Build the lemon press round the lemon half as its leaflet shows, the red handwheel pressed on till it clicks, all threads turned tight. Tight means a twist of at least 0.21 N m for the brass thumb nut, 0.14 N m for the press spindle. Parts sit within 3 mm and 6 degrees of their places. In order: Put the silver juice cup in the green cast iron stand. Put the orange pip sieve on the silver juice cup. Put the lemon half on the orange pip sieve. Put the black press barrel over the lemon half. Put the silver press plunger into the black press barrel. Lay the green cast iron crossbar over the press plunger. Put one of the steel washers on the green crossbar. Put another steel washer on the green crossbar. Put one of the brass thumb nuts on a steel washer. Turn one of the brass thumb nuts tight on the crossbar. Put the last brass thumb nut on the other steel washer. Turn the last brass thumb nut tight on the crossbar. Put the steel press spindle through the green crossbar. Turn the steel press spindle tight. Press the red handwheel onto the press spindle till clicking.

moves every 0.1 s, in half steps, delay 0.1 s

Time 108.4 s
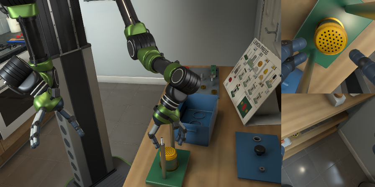C529 R429615404529571436432468434126t500425646i512574647m488574647e387609504 L512647430501600495402500478061t500540645i512461646m488461646e493587516

L531468602467496503500
L533476614466488505500
L536480622464484504500
L537486629466478505500
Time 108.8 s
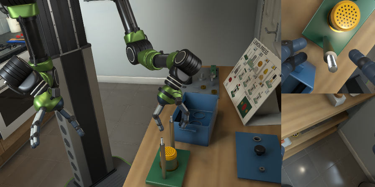C529 R429615404529571436432468434126t500425646i512574647m488574647e387609504 L517640446500597475403494478060t500539645i512461646m488462646e490600537

L538490632467476503500
L538494632470472505500
L536496631473472504500
L536500631476470503500
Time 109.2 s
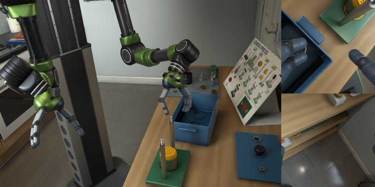C529 R429615404529571436432468434126t500425646i512574647m488574647e387609504 L524638469502590456407486467060t500539645i512461646m488462646e480608559

L534504630478468502500
L534506630481466502500
L534506630486466502500
L534506630488466501500
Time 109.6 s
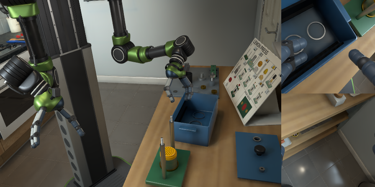C529 R429615404529571436432468434126t500425646i512574647m488574647e387609504 L531638491509583445415478453060t500539645i512462646m488462646e467610573

L532508629490466502500
L532510629492464503500
L532508629495464502500
L530508630496462503500
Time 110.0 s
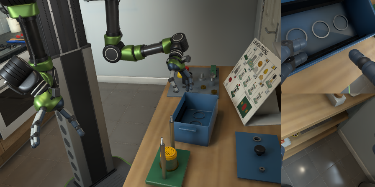C529 R429615404529571436432468434126t500425646i512574647m488574647e387609504 L537639514520579442426473438060t500539645i512462646m488462646e455609574

L528510629499460502500
L525510630501458503500
L522510631504456502500
L517510628504456502500
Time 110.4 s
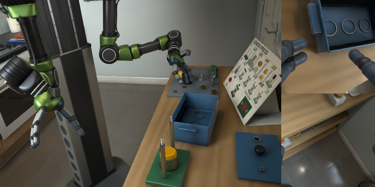C529 R429615404529571436432468434126t500425646i512574647m488574647e387609504 L543640536532578446443471423060t500539645i512462646m488462646e449608569

L513512626504454502500
L509514622504454500500
L506514618506454501500
L505514613508454502500
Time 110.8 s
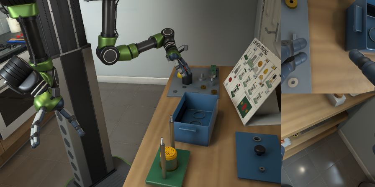C529 R429615404529571436432468434126t500425646i512574647m488574647e387609504 L546642559545579457466471411060t500539645i512462646m488462646e449607563

L504516610508452502500
L502518609507452504500
L500520608507454504500
L500522608508454506500
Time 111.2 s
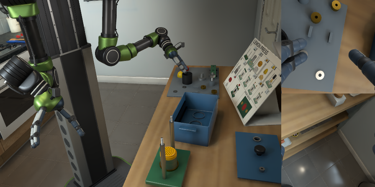C529 R429615404529571436432468434126t500425646i512574647m488574647e387609504 L547645578554580474492474404060t500539645i512462646m488462646e450607558

L500526608508454506500
L500528604507454508500
L500530599506454510500
L500530592508454511500
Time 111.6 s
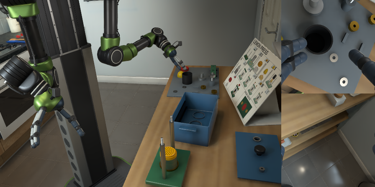C529 R429615404529571436432468434126t500425646i512574647m488574647e387609504 L547649597555583492519478404060t500539645i512462646m488462646e453607556

L500530583509456514500
L501530572511458514500
L502530562510458516500
L501530546510460519500
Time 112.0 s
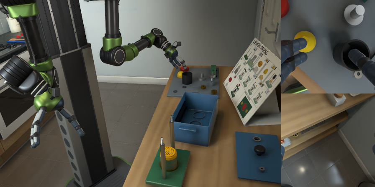C529 R429615404529571436432468434126t500425646i512574647m488574647e387609504 L547655613548587510545485412060t500539645i512462646m488462646e456608558

L501528532510462519500
L502522519509470518500
L502516510507478513500
L500508504504486509500
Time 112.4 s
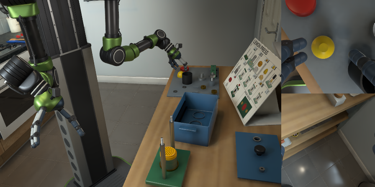C529 R429615404529571436432468434126t500425646i512574647m488574647e387609504 L548660620534591525565496424060t500539645i512462646m488462646e455608559

L499504502503494504500
hold
hold
hold
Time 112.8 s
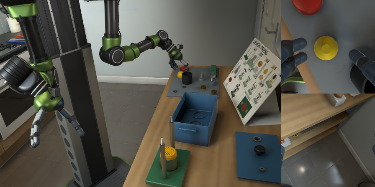C529 R429615404529571436432468434126t500425646i512574647m488574647e387609504 L548661620529591528570500428060t500539645i512462646m488462646e455608560

hold
L498500499
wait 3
L500504504492500507500
L503510508483500516500
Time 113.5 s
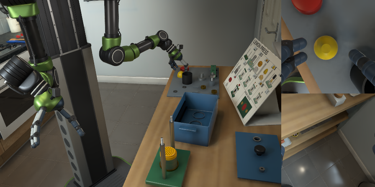C529 R429615404529571436432468434126t500425646i512574647m488574647e387609504 L548661620529591528570500428060t500539645i512462646m488462646e455608560

L506516510476500524500
L508520511473500526500t500496500i500504500m500504500
L506522510472500528500t500497500i500502500m500502500
L504520509472500528500t500497500i500503500m500503500
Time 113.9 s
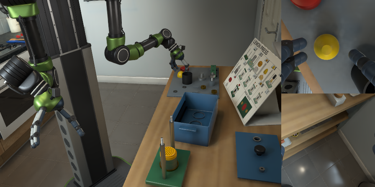C529 R429615404529571436432468434126t500425646i512574647m488574647e387609504 L548664621518597517570500428059t500539645i512462647m488462646e462609566

L503520506475500526500t500497500i500502500m500502500
L503522504481500519500t500494499i500505499m500505499
L500522500487500511500t500499500i500501500m500501500
L498520499t500502500
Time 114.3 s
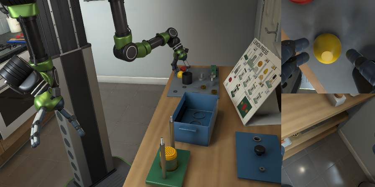C529 R429615404529571436432468434126t500425646i512574647m488574647e387609504 L549668622503600502570500428051t500534645i512465646m488466646e471610575

L497514501
Lt500502500
hold
Lt500496500i500504500m500504500
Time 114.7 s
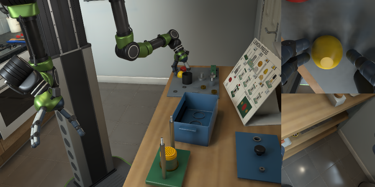C529 R429615404529571436432468434126t500425646i512574647m488574647e387609504 L549671622501600500570499428053t500536645i512466646m488466646e473610576

Lt500495500i500505500m500505500
hold
Lt500495500i500505500m500505500
Lt500495500i500505500m500505500
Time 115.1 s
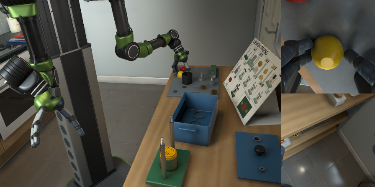C529 R429615404529571436432468434126t500425646i512574647m488574647e387609504 L549671622501600500570499428043t500531645i512470647m488471647e473610576

Li500505500m500505500
Lt500499500i500501500m500501500
Lt500496499i500503499m500503499
Lt500492498i500505499m500506499
Lt500491497i500506498m500507498
L498498499t500491498i500507499
L498490499m500508498
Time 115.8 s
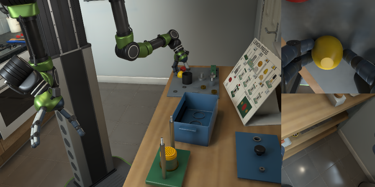C529 R429615404529571436432468434126t500425646i512574647m488574647e387609504 L549671622501600500570499428038t500528645i512473646m488472647e473610576

L498482499
L499472502i500507498
L499466502
L499466502
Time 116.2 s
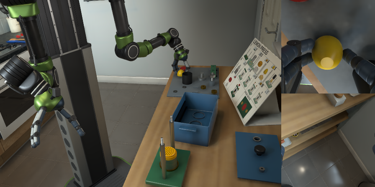C529 R429615404529571436432468434126t500425646i512574647m488574647e387609504 L549668622501600500570499428038t500528645i512473647m488472646e473610576

L498472499
L498482499
hold
hold
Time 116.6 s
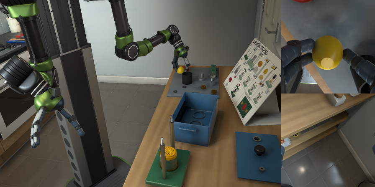C529 R429615404529571436432468434126t500425646i512574647m488574647e387609504 L549664622501600500570499428038t500528645i512473646m488473646e473610576

hold
L499486497498506499500
L497470489498512499500
L494450468496522498500
L489438443496530498500
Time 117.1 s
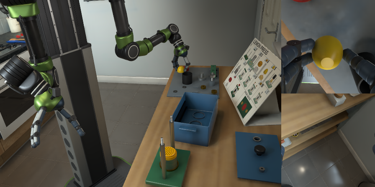C529 R429615404529571436432468434126t500425646i512574647m488574647e387609504 L549661621501600499568499426038t500528645i512473646m488473646e473610576

L485434416498534499500
L484436397500534500500
L484446383500534500500
L484452379500532500500
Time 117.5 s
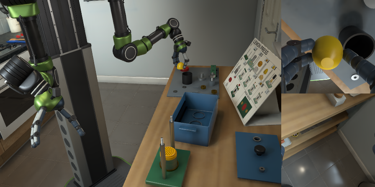C529 R429615404529571436432468434126t500425646i512574647m488574647e387609504 L547651608502600498553498415038t500528645i512473646m488473646e469610572

L486462375499532502500
L487470372501532503500
L488478370499532502500
L489484368500530500500
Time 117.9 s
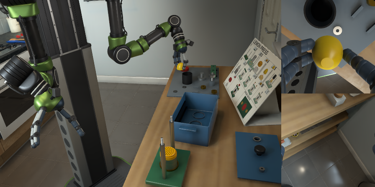C529 R429615404529571436432468434126t500425646i512574647m488574647e387609504 L544643586501600500535499406038t500528645i512473646m488473646e462609569

L489490368500530500500
L492494368500530500500
L494498368497530501500
L494500368497530501500
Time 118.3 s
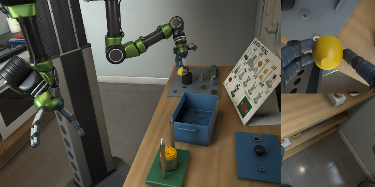C529 R429615404529571436432468434126t500425646i512574647m488574647e387609504 L543641563500600501516501401038t500528645i512473646m488473646e457609571

L494502368497528501500
L495502367498528499500
L495502367496530498500
L495502367496530500500
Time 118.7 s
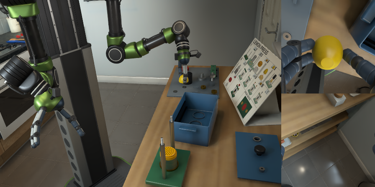C529 R429615404529571436432468434126t500425646i512574647m488574647e387609504 L542641540500600501499501400038t500528645i512473646m488473646e461609573

L496500368497530501500
L496500368497530501500
L495500367498530499500
L495500367497530501500
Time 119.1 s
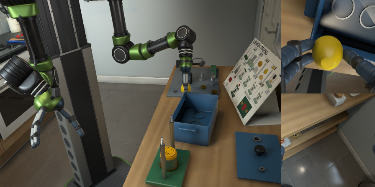C529 R429615404529571436432468434126t500425646i512574647m488574647e387609504 L541642516500600501480501402038t500528645i512473646m488473646e470610571

L495498367497528501500
L495498367497528501500
L495498367498530499500
L495500367498530499500
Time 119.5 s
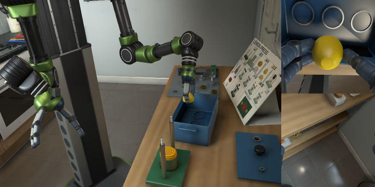C529 R429615404529571436432468434126t500425646i512574647m488574647e387609504 L540642493500600501463501407038t500528645i512473646m488473646e481608561

L495498367498530499500
L492498368497530501500
L489496368497532501500
L482496369498532499500
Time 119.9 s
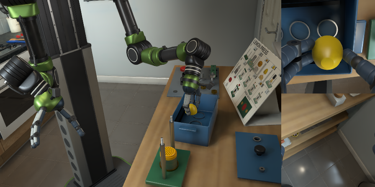C529 R429615404529571436432468434126t500425646i512574647m488574647e387609504 L539642469500600501446501416038t500528645i512473646m488473646e491603546

L472494371496534498500
L461494376496536498500
L442494386496540498500
L425492401498542499500
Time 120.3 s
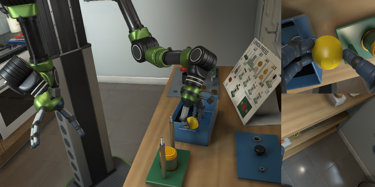C529 R429615404529571436432468434126t500425646i512574647m488574647e387609504 L534642446501600500430501429038t500528645i512473646m488473646e497594529

L411494420498544499500
L405498440497544501500
L415506460499542502500
L433514477499538502500
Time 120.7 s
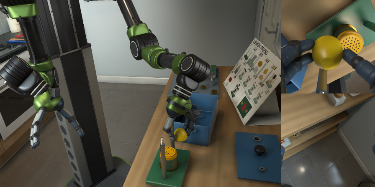C529 R429615404529571436432468434126t500425646i512574647m488574647e387609504 L520641430501600499414501449038t500528645i512473646m488473646e496587517

L458516490502530501500
L479516498502522501500
L493510501
L498504504499506502500
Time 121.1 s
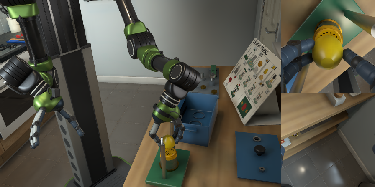C529 R429615404529571436432468434126t500425646i512574647m488574647e387609504 L511644427501600500405501468038t500528645i512473646m488473646e493584512

hold
hold
hold
hold
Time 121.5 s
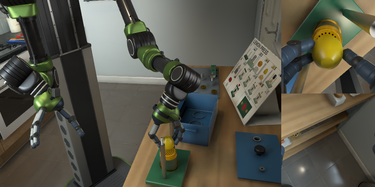C529 R429615404529571436432468434126t500425646i512574647m488574647e387609504 L510645427500600500405500470038t500528645i512473646m488473646e494584512

hold
L501498503
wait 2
L500510504
L500520504
L501528503
L501524503500500500500
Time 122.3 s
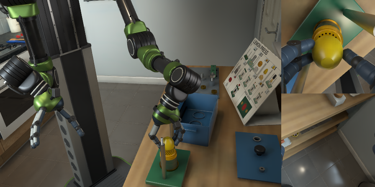C529 R429615404529571436432468434126t500425646i512574647m488574647e387609504 L511647427500600500405500470038t500528645i512473646m488473646e494583512

L501522503
L501518503
hold
hold
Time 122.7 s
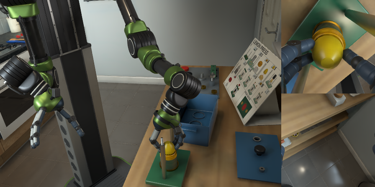C529 R429615404529571436432468434126t500425646i512574647m488574647e387609504 L511651427500600500405500470038t500528645i512473646m488473646e494583511

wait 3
Lt500496499i500503499m500504499
Lt500499500i500501500m500501500
Lt500502500i500499500m500498500
Lt500503500i500497500m500497500
Lt500504500i500496500m500496500
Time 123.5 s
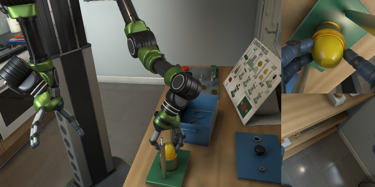C529 R429615404529571436432468434126t500425646i512574647m488574647e387609504 L511652427500600500405500470041t500530645i512472647m488471647e494583511

Lt500504500i500495500m500495500
hold
Li500497500
hold
hold
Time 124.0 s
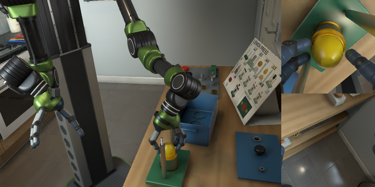C529 R429615404529571436432468434126t500425646i512574647m488574647e387609504 L511652427500600500405500470051t500534645i512467646m488466647e494583511

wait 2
L499484502
L499470502
L498462504
L500464504
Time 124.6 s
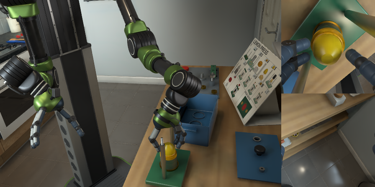C529 R429615404529571436432468434126t500425646i512574647m488574647e387609504 L511648427500600500405500470051t500534645i512466646m488466647e494583511

L500474504
hold
hold
hold
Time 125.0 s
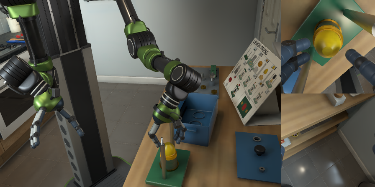C529 R429615404529571436432468434126t500425646i512574647m488574647e387609504 L511645427500600500405500470051t500534645i512466646m488466647e494584512

hold
R498488504e501490498 L498490504e502486496
R498474504e501474498 L498474504e502470496
R501454503e499458497 L499454502e502454496
R501442503e501450494 L500440504e502446496
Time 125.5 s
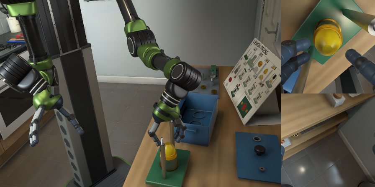C529 R429612404529571436432468434126t500425646i512574647m488574647e387608504 L511642427500600500405500470051t500534645i512466646m488466647e494582512

R501434503e502448492 L500434504e502444496
R498436504e501448494 L500438504e502444496
R498444504e500448496 L499444502e502444496
R499450502e501448498 L499448502e502444496
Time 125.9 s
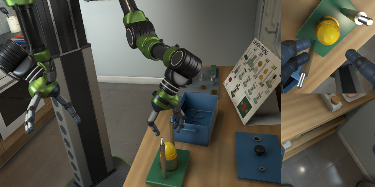C529 R429601404529571436432468434126t500425646i512574647m488574647e387599503 L511631427500600500405500470051t500534645i512466646m488466647e494573512

R501458503e498448504 L499458502e502444496
Re500462504 L500474504e502458496
R500488504 L500488504
hold
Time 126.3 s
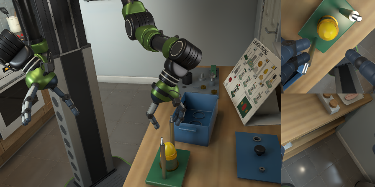C529 R429595404529571436432468434126t500425646i512574647m488574647e387590504 L511625427500600500405500470051t500534645i512466646m488466647e494564512

L499496502500500500500
hold
L499498502
hold
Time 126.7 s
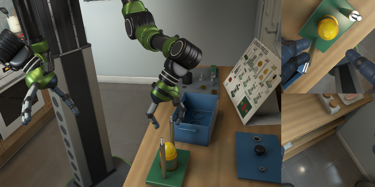C529 R429595404529571436432468434126t500425646i512574647m488574647e387589504 L511625427500600501405500470051t500534645i512466646m488466647e494563512

L502496505495500497500
L503492508488498496500
L507488522480498492500
L514484539472496490500t500503500i500497500m500498500
L525486565465492489500t500511500i500489500m500489500
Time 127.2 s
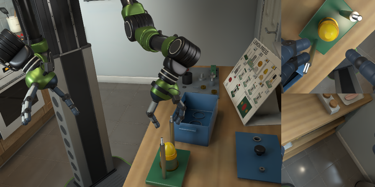C529 R429595404529571436432468434126t500425646i512574647m488574647e387589504 L511624428502600495405500470051t500534645i512466646m488466647e493567516

L535486590461490489500t500511500i500489500
L542490610460488491500
L548494621462486491500
L547500626465484493500
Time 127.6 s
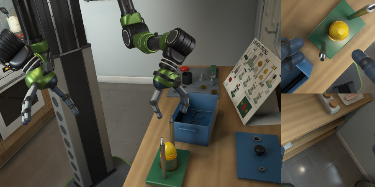C529 R429595404529571436432468434126t500425646i512574647m488574647e387589504 L517622440509596473406499465071t500545645i512457647m488457647e487581537

L547506628470484493500
L544512629471484494500
L542518628474482493500
L539522626476482494500
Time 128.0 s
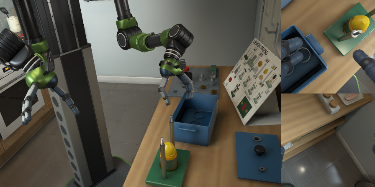C529 R429595404529571436432468434126t500425646i512574647m488574647e387589504 L526622462516588455410494457073t500546645i512455646m488456647e478588560

L537524625480482494500
L536526627482482495500
L534526626486480497500
L534528626488480498500
